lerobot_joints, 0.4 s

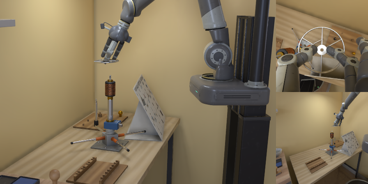R joints 12 8 -23 116 16 42 31, 547 -255 398, 43 -4 -90, -10 -100 0, 22, tips 0 -24 175, 30 94 177, 0 21 178, -30 94 176. Torso joints 788. Base. Camera 543 1617 656, -8 -97 -22, -100 8 2
{"j1.pos": 12.2, "j2.pos": 8.4, "j3.pos": -23.1, "j4.pos": 115.8, "j5.pos": 15.6, "j6.pos": 42.4, "j7.pos": 31.5, "grip.pos": 14, "thumb_x.pos": 0.0, "thumb_y.pos": -23.8, "thumb_z.pos": 175.3, "index_x.pos": 30.3, "index_y.pos": 94.3, "index_z.pos": 176.7, "middle_x.pos": 0.0, "middle_y.pos": 21.1, "middle_z.pos": 177.8, "ring_x.pos": -30.3, "ring_y.pos": 94.2, "ring_z.pos": 176.3, "t1.pos": 788.0, "forward.pos": 0.0, "left.pos": 0.0, "turn_left.pos": 0.0}

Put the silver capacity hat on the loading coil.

{"j1.pos": 6.2, "j2.pos": -0.5, "j3.pos": -18.1, "j4.pos": 126.2, "j5.pos": 15.4, "j6.pos": 37.7, "j7.pos": 32.8, "grip.pos": 4, "thumb_x.pos": 0.0, "thumb_y.pos": -3.3, "thumb_z.pos": 167.6, "index_x.pos": 30.3, "index_y.pos": 94.1, "index_z.pos": 176.8, "middle_x.pos": 0.0, "middle_y.pos": -10.9, "middle_z.pos": 163.7, "ring_x.pos": -30.3, "ring_y.pos": 94.1, "ring_z.pos": 176.3, "t1.pos": 788.0, "forward.pos": 0.0, "left.pos": 0.0, "turn_left.pos": 0.0}
